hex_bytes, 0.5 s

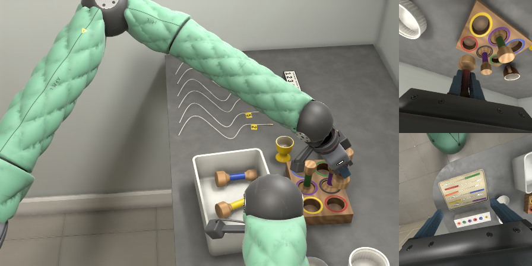R 97 832 540, 0 100 0, -2 0 100, 110. L 329 972 950, 47 87 16, -32 0 95, 17. Camera 1131, -1 67 74, 100 1 0

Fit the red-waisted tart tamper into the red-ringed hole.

8037F97FD8008008010008E57E6979794807746FFF
